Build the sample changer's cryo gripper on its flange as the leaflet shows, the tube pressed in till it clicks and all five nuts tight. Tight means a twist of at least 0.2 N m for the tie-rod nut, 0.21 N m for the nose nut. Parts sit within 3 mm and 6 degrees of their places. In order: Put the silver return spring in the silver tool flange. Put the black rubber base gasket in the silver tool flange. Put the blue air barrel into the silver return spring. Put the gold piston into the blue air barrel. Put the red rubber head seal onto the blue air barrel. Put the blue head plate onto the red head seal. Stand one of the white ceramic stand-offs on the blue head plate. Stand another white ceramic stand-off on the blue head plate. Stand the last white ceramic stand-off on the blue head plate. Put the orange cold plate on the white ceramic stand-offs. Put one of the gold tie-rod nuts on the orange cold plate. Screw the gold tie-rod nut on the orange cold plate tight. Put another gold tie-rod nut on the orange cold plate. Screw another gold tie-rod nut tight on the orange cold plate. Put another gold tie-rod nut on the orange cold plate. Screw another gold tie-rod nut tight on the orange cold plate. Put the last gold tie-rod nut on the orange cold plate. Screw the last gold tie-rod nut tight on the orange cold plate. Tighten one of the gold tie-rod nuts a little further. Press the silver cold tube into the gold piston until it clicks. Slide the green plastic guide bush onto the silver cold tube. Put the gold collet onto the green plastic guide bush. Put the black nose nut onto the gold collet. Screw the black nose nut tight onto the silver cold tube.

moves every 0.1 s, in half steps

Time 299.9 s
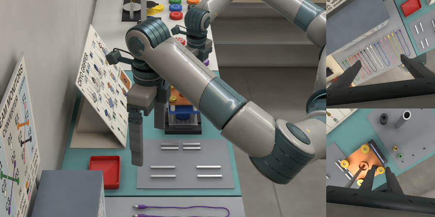C535 R529768661500600501563500577032e583690726 L493696491500600500534500594128e558668453

R504498501500412500500e498512502
R504498501498402500500
R504498499498404500500
R502498500500430500500
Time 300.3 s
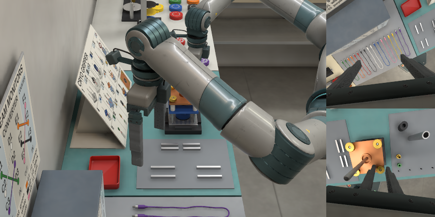C535 R529768661500600500517500599032e583692727 L493696491500600500534500594128e558668453

hold
hold
R502500502500496500500
hold
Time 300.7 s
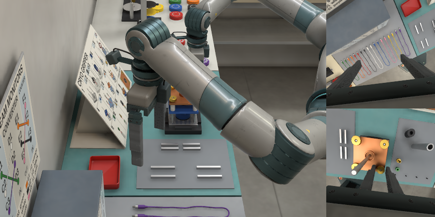C535 R529768661500600500500500600032e583693727 L493696491500600500534500594128e558668453

hold
hold
hold
R502498502500500500480
hold
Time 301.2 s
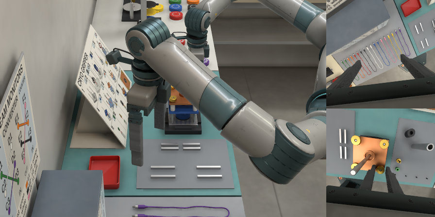C535 R529768661500600500500500600027e583693727 L493696491500600500534500594128e558668453

hold
hold
R502498502500506500500
R502498502500532500500
R502498502500564500500e499488496
